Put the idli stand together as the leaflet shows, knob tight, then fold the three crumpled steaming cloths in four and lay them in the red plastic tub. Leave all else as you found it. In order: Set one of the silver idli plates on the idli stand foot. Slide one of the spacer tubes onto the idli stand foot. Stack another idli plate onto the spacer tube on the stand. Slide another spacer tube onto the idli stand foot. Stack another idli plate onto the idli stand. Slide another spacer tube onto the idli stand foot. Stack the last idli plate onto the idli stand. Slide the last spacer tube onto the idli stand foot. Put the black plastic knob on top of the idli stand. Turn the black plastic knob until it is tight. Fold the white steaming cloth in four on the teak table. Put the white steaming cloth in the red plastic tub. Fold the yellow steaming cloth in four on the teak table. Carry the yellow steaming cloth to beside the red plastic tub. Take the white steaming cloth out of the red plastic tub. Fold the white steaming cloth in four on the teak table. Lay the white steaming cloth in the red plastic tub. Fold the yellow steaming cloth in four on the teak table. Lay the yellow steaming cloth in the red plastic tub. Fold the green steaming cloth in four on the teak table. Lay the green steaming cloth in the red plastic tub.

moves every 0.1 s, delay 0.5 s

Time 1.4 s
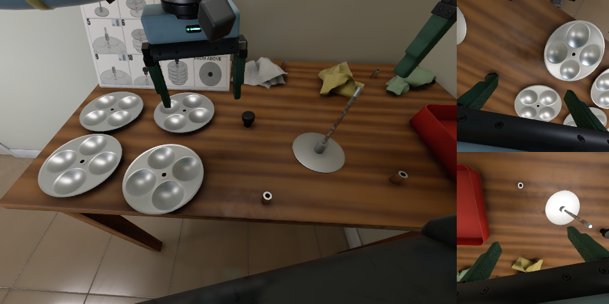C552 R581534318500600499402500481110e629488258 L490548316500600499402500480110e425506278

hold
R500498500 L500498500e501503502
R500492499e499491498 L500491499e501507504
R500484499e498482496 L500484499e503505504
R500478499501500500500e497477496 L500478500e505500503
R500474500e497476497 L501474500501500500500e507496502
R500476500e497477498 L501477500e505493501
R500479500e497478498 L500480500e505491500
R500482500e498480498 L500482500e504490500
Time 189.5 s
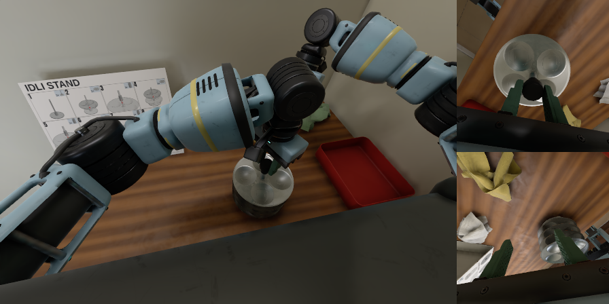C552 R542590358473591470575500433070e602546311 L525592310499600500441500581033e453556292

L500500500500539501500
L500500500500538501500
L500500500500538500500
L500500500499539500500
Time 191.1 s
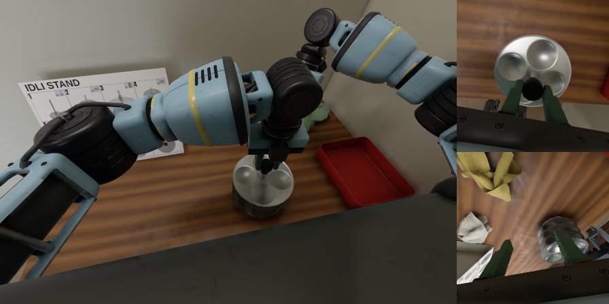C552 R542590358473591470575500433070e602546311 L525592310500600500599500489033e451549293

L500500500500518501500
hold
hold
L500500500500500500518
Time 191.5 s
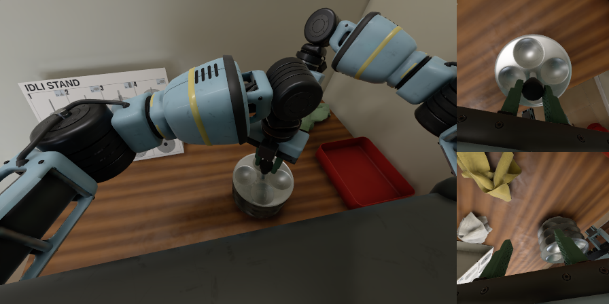C552 R542590358473591470575500433070e602546311 L525592310500600500576499435033e451548294

hold
hold
hold
hold
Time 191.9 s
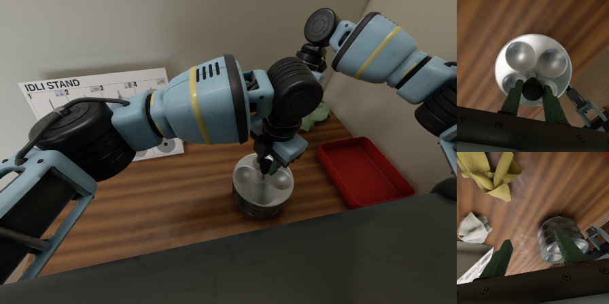C552 R542590358473591470575500433070e602546311 L525592310500600499559499419033e451548294

L500500500500492500500
L500500500500473500500
L500500500500458500500
L500500500500452500500
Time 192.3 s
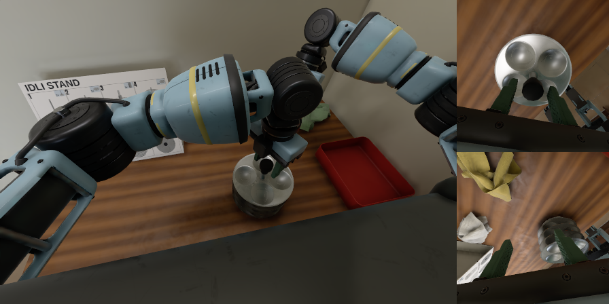C552 R542590358473591470575500433070e602546311 L525592310500600499559499419051e451548294

L500500499501451500500
L500500500501451500500
L500500500500451499500
L500500500500451499500
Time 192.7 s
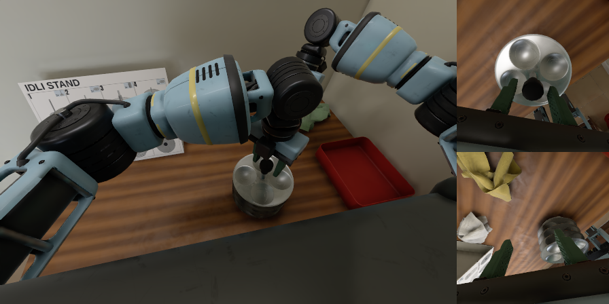C552 R542590358473591470575500433070e602546311 L525592310500600499584499446051e451549293

L500500500500451500500
L501501500500451500500
L500501500501452500500
L500500500500451500500
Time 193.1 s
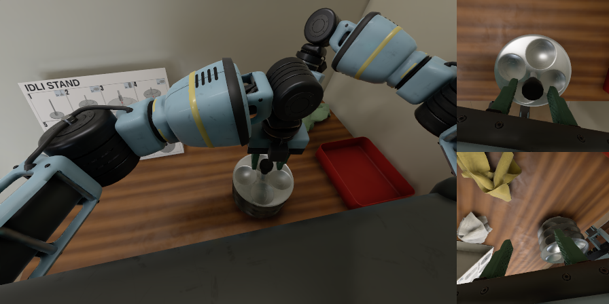C552 R542590358473591470575500433070e602546311 L525592310501600500598499518051e451552293

L500500500500452500500
L499500500500452500500
L499500500501451500500
L500500500501451500500
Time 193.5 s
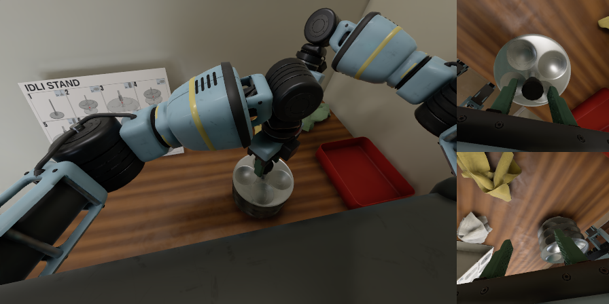C552 R542590358473591470575500433070e602546311 L525592310500600501560499580051e452556292

L501500500500451499500
L500500500500462499500
L499500500500482500500
hold
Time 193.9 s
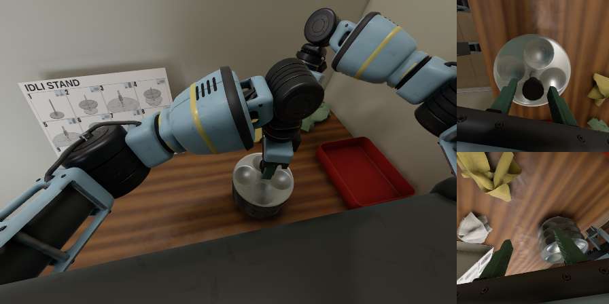C552 R542590358473591470575500433070e602546311 L525592310500600501490499599051e454559291

hold
hold
hold
L500500500500500500493
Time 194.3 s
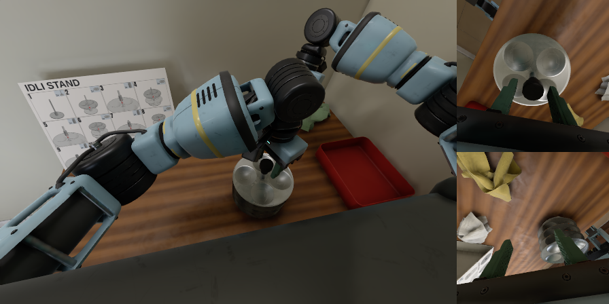C552 R542590358473591470575500433070e602546311 L525592310500600501441499580051e455563290

hold
L500500500500500500493
L500500500500500500493
L500500500500500500493
L500500500500500500493
L500500500500500500493
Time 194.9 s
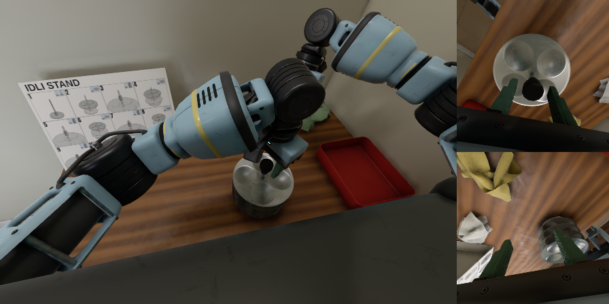C552 R542590358473591470575500433070e602546311 L525592310499600501440499580044e455563290

hold
L500500500500500500493
L500500500500500500504
hold
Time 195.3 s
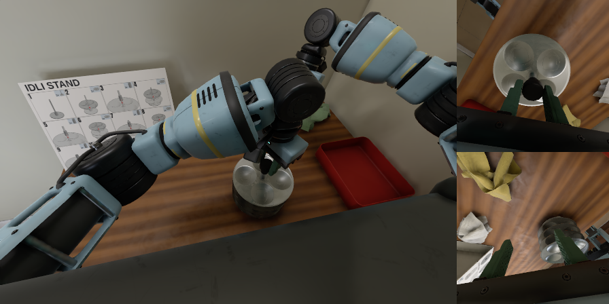C552 R542590358473591470575500433070e602546311 L525592310499600501440499580033e455563290

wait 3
L500500500500509500500
L500500501500525500500
L500500501500536500500
L500500501500538500500
L500500500500539501500
L500500500500540501500
L500500500500539500500
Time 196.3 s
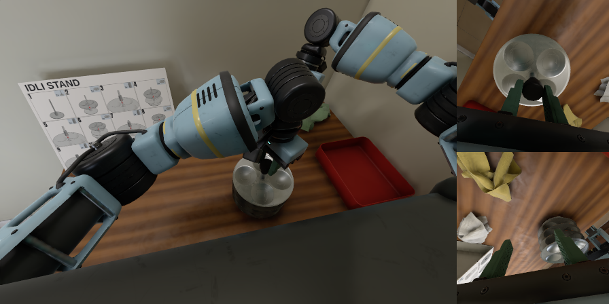C552 R542590358473591470575500433070e602546311 L525592310500600501450499586033e455562290

L500500500500539500500
L501500500500539501500
L500500500500539501500
L500500500499539500500
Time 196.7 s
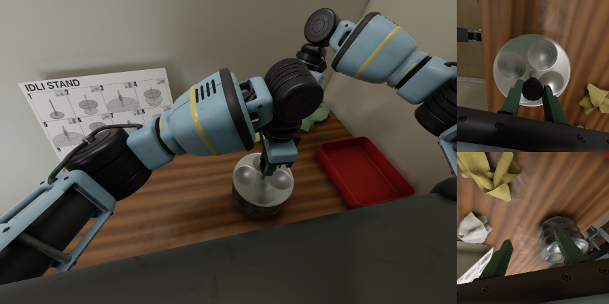C552 R542590358473591470575500433070e602546311 L525592310500600501506499600033e453559291

L500500500499539500500
L500500500499539501500
L500500500500539501500
L500500500500539501500
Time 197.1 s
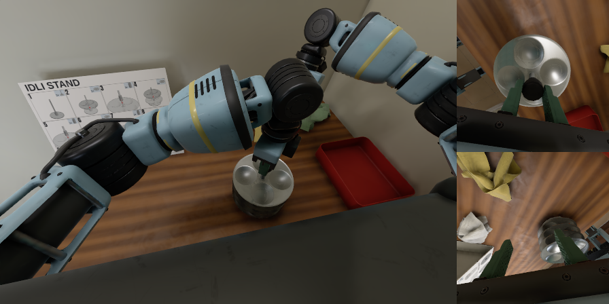C552 R542590358473591470575500433070e602546311 L525592310500600501562499579033e452556292

L500500500500540501500
L500500500500539501500
L500500500500538501500
L500500500500539501500
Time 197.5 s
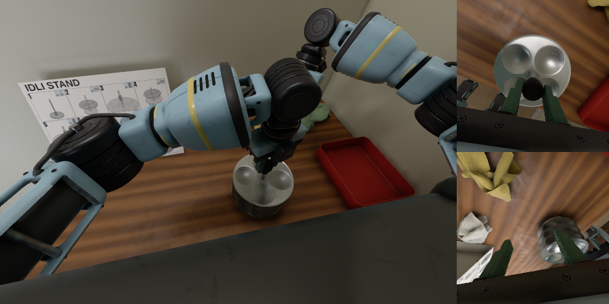C552 R542590358473591470575500433070e602546311 L525592310501600500595499531033e451554293

L500500500500539501500
L500500500500539501500
L500500500500530501500
L500500500500514501500
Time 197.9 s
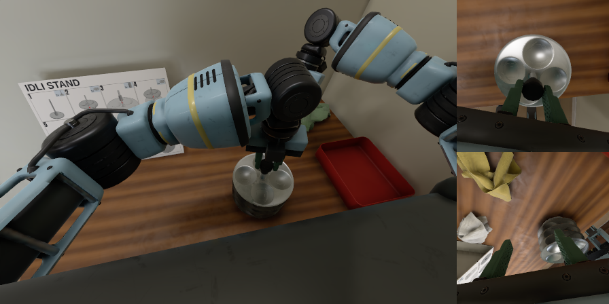C552 R542590358473591470575500433070e602546311 L525593310501600500596499472033e451552293

hold
hold
L500500500500500500518
hold
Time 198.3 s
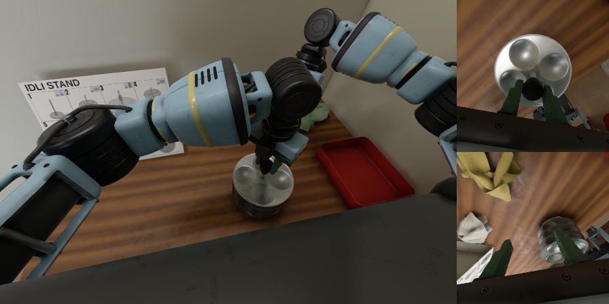C552 R542590358473591470575500433070e602546311 L525593310500600499565499424033e451550293

hold
hold
hold
L500500500500489500500
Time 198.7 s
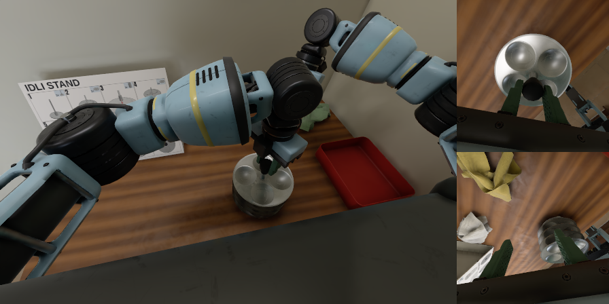C552 R542590358473591470575500433070e602546311 L525593310500600499559499419034e451550293

L500500500500469500500
L500500500500455500500
L500500499500452500500
L500500499501452500500
L501500500501451500500
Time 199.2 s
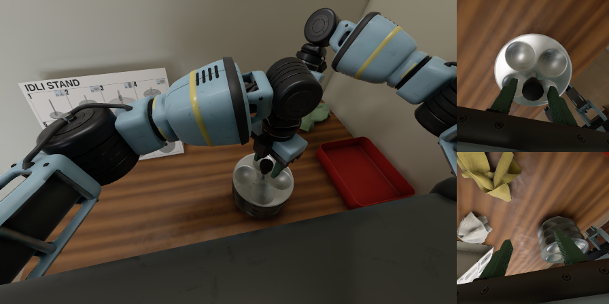C552 R542590358473591470575500433070e602546311 L525593310500600499561499421051e451551293

L500500500500451499500
L500500500500451499500
L499501501500451500500
L500500500500451500500
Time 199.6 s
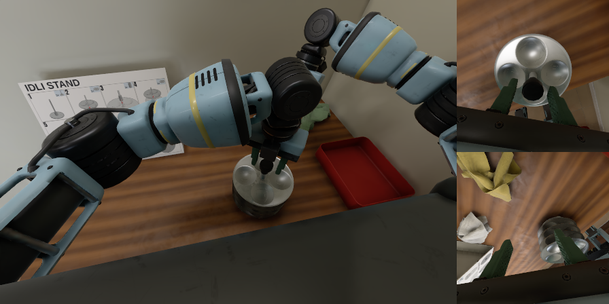C552 R542590358473591470575500433070e602546311 L525592309501600499597499474051e452553293

L500500500500451500500
L500500500500451500500
L500500501501451500500
L500500500501451500500
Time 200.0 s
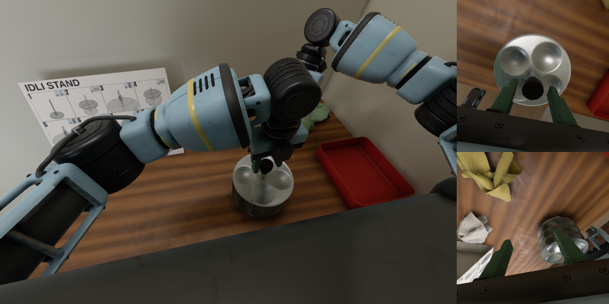C552 R542590358473591470575500433070e602546311 L525593309502600500588499547051e452557292

L500500499500451500500
L500500500500500500500
hold
hold
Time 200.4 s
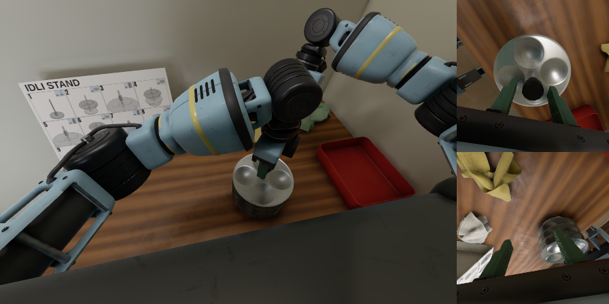C552 R542590358473591470575500433070e602546311 L525592310501600501533499595051e454561291

hold
hold
hold
hold
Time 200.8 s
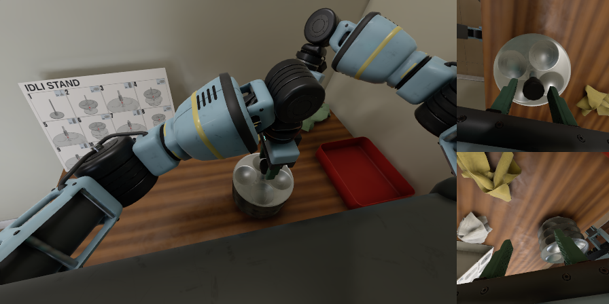C552 R542590358473591470575500433070e602546311 L525592310500600502503498600051e455562290

hold
Le499496501
L500500500499500500500e498492503
L500500500498500501500e498491503
Le499495502
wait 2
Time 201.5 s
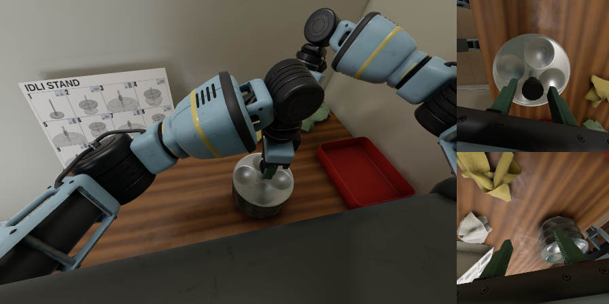C552 R542590358473591470575500433070e602546311 L525593310500600502504498600051e454562290

hold
L500500500500489500500
L500500500500469500500
L500500499500456499500
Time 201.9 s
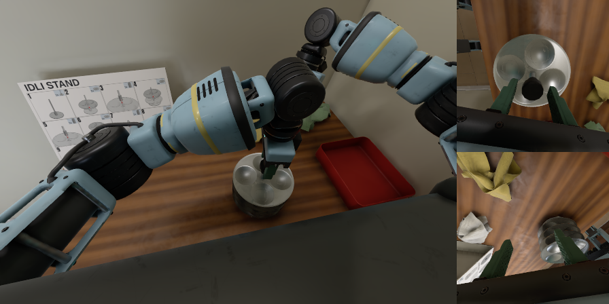C552 R542590357473591470575500433070e602546311 L525592309499600500505500600051e454559291

L500500499501454499500
L500500500501469500500
L500500500500489500500
hold
hold
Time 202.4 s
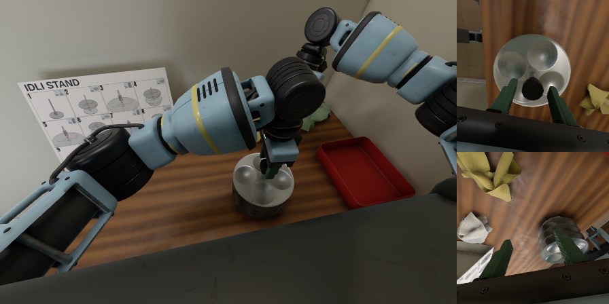C552 R542590357473591470575500433070e602546311 L525592309499600500474500597051e455561290

hold
L500500501500500500493
hold
hold
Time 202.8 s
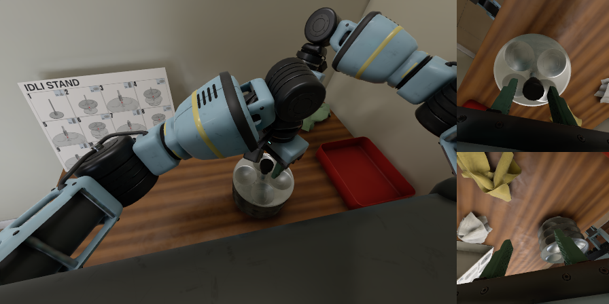C552 R542590357473591470575500433070e602546311 L525592309500600500441500581051e456563290

L500500500500500500493
hold
L500500500500500500493
hold
L500500500500500500493
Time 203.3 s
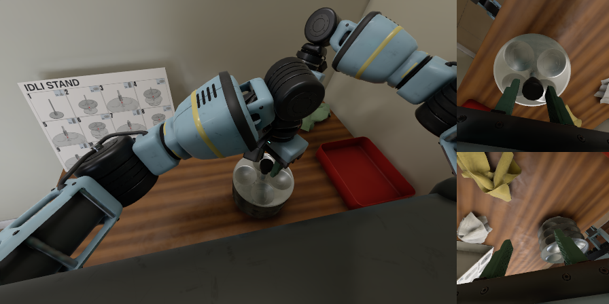C552 R542590357473591470575500433070e602546311 L525592309500600500441500581044e456563290

hold
hold
hold
hold
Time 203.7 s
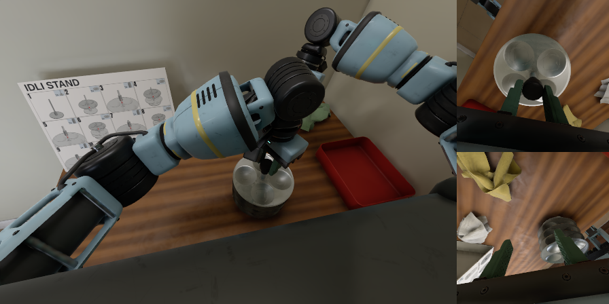C552 R542590357473591470575500433070e602546311 L525592309500600500441500581033e456563290

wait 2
L500500500500508500500
L500500500500524500500
L500500500500535501500
L500500500500539501500
L500500500500539500500
L500500500500539500500
L500500500500539501500
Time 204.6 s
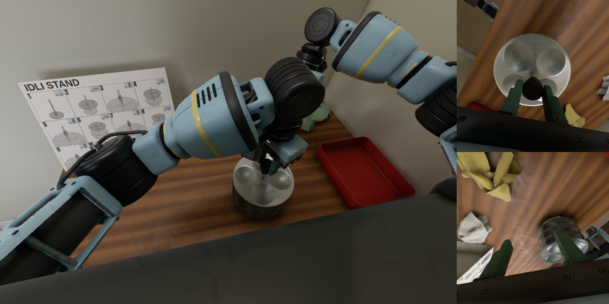C552 R542590357473591470575500433070e602546311 L525592309500600500455500589033e455562290

L500500500500539501500
L500500500499539500500
L500500500499538500500
L500500500500539501500
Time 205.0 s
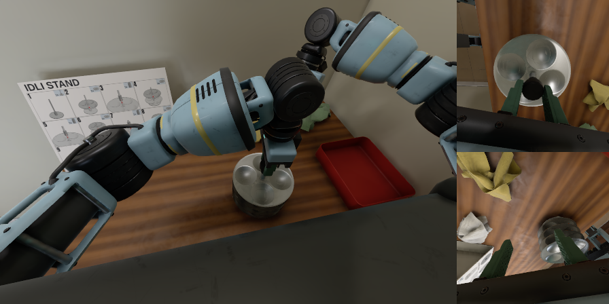C552 R542590357473591470575500433070e602546311 L525592309500600500513500599033e454559291

L500500500500539501500
L500500500499539501500
L500500500499539501500
L500501500500539500500
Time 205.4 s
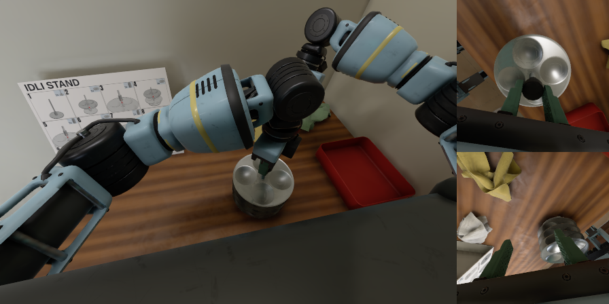C552 R542590357473591470575500433070e602546311 L525592309500600500566500575033e453556292

L500501500500539500500
L500500500500539501500
L500500500500539501500
L500500500500539501500
